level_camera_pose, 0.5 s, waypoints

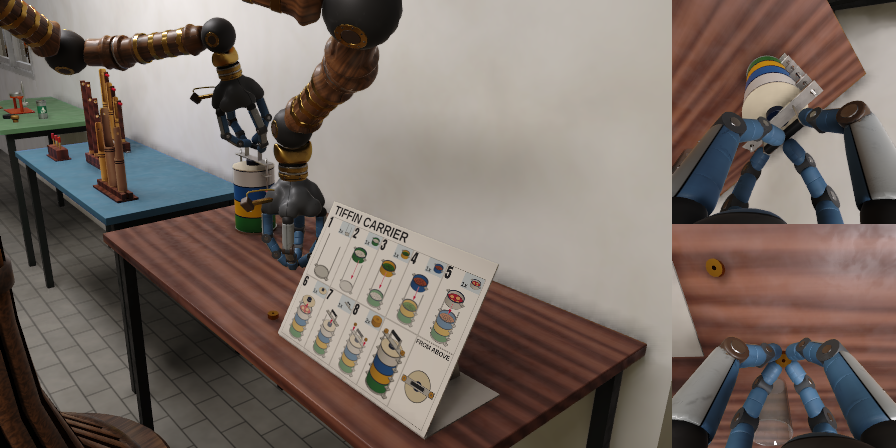R -86 514 1214, 0 100 0, 14 0 99, 14, tips 0 -18 177, 17 0 178, 0 16 177, -17 -1 177. L -218 346 1588, 22 96 17, -61 0 80, 62, tips 0 39 179, 11 -1 165, -1 -43 179, -12 0 166. Base. Camera 581, 0 34 94, 100 0 0
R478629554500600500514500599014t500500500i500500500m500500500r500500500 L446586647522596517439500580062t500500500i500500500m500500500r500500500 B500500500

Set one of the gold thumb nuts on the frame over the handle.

R479628554500600501514499599000t501519488i471498480m501472481r527501482 L446587647522596517439500579070t500504500i505500501m500496500r495500501
